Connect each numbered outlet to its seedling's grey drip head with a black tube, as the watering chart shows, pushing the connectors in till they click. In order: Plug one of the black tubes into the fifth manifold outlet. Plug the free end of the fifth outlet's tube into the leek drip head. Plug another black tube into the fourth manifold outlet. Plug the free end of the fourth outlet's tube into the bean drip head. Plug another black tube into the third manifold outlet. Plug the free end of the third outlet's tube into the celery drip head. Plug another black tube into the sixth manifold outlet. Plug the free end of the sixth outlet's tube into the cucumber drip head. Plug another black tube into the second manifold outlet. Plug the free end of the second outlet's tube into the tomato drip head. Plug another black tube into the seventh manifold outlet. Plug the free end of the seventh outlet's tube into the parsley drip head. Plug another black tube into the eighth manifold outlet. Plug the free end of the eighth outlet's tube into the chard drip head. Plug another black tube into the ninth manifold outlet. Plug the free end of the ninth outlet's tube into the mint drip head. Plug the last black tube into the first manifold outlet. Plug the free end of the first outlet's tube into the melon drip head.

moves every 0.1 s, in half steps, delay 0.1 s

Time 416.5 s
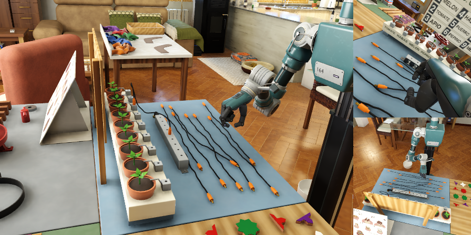C525 R564625496495597476406488467010t518529606i517565608m507544574r490540566l479539559e620629576

R575560456471510477500e589516507
R566566464472510479500e576506523
R554572471475510482500e568502526
R531566485481508487500
R512552493488504492500
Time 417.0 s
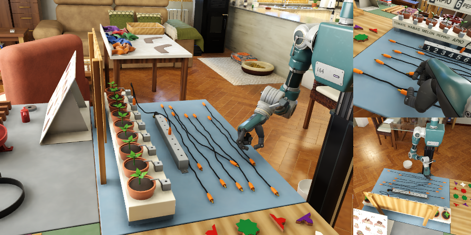C525 R579642487509588454403499478010t518529606i517565608m507544574r490540566l479539559e640631581

R502530499
hold
R502500499500500500500
hold
Re494498505
Re462492529
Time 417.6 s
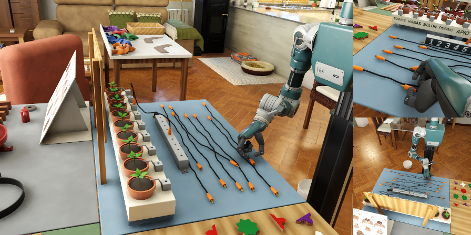C525 R579645486510587452402500478010t518529606i517565608m507544574r490540566l479539559e641631582

Re427484550
Re410476554
Re407468548
R500498497e408464542
Re410460535
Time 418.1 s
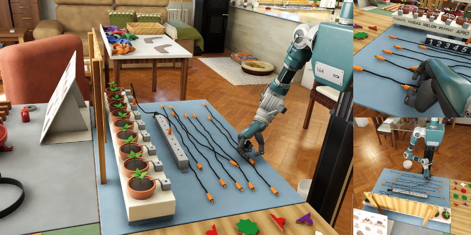C525 R580645486510587452402500478010t518529606i517565608m507544574r490540566l479539559e619624594

Re412456528
Re415452523
Re419450518
Re421446511
R502498499e424444505
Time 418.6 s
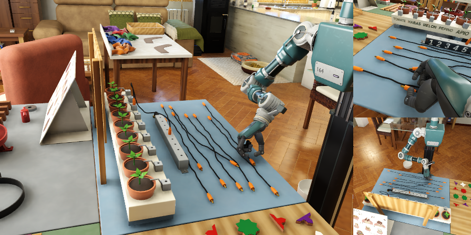C525 R579645486510587452402500478010t518529606i517565608m507544574r490540566l479539559e597611598

R502498499500500500500e430444500
Re434444495
Re434442489
R502498499e437440487
Re441438482
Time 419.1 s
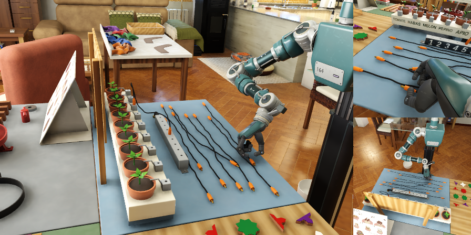C525 R579645486510587452402499478010t518529606i517565608m507544574r490540566l479539559e579597596

Re444436476
Re447434471
R503498497500500500500e451434465
Re453432461
Re458434459
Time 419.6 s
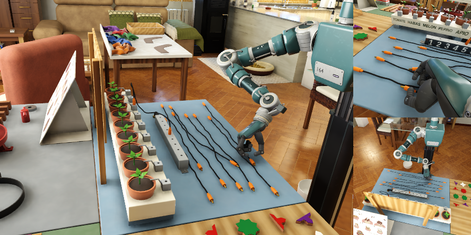C525 R580645486510587452402499479010t518529606i517565608m507544574r490540566l479539559e566580587

hold
R502500499e491482492
hold
hold
hold
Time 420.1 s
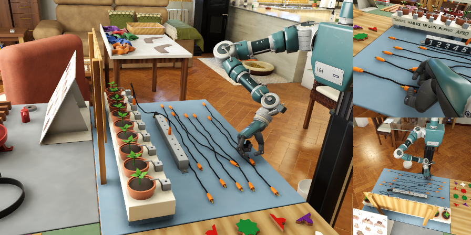C525 R579645487510587452402500478010t518529606i517565608m507544574r490540566l479539559e563574583

R509510498
R514520499
R516522500500498500500
R514520501499494498500
R517514504499488498500
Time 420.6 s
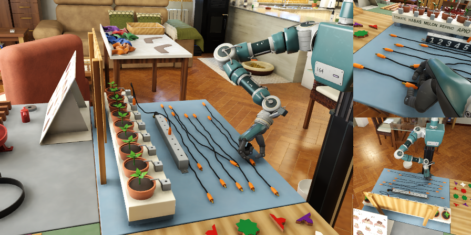C525 R582649487511587452403500477010t518529606i517565608m507544574r490540566l479539559e564578583

R521508506499484498500e500492516
R523504509497480500500e500488518
R522506511497480500500
R519508510497484500500
R515510509499490498500e511508522
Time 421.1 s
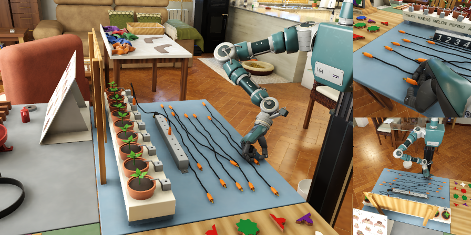C525 R587652489519586453407500463010t518529606i517565608m507544574r490540566l479539559e565576588

R510508502500494500500
R506506501i500499500
hold
hold
Rt499504501i500495500
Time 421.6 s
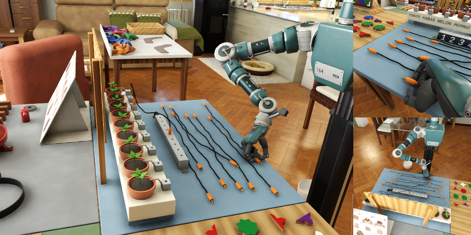C525 R588652490521586453409499459010t518530606i518565608m507544574r490540566l479539559e565577589

hold
hold
Rt500502500i501495500
hold
Rt499502500i500495500
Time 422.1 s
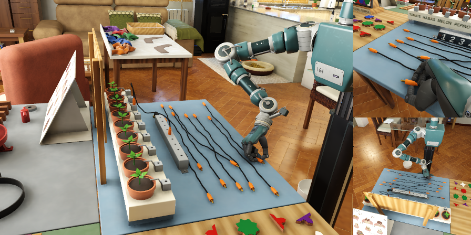C525 R588652490521586453409500459003t518533606i518559607m507544574r490540566l479539559e565577589

Rt499500500i499500500
Rt500506497i501494497m500500499r500500499l500500499
Rt501514493i503487493m500500497r500500497l500500497
Rt502519489i504482489
R500490500503500503500m500500497r500500497l501500497
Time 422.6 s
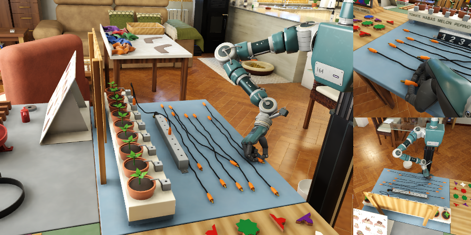C525 R588652490521586453409500459000t519535605i519556607m507544572r490540564l479539557e565577589

R494464499509498508500m500500497r500500497l501501498
R482444500514494514500t501517490i503484490m500500497l501501498e477444485
R467444504521492519500t501514492i503487492m500500497r500500497l500500498e472426479
R457448507523490522500t500510495i502490495m500500497l500500498
R452450508525490524500t500509495i502491495m500500497r500501497l500500498
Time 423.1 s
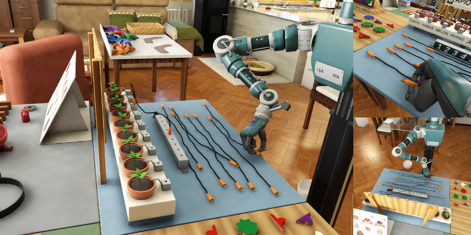C525 R582642491513593464411495454000t519536606i519556607m507544567r490540560l479540554e560563585

R451452509528490524500t500508496i502492496m500500497l500501498
R450454508528490524500m500500497e487422475
R447458508528490524500m500501498r499501499l500501499
R445464509526490525500r499501499l500501499
R445470509526490525500e499466498
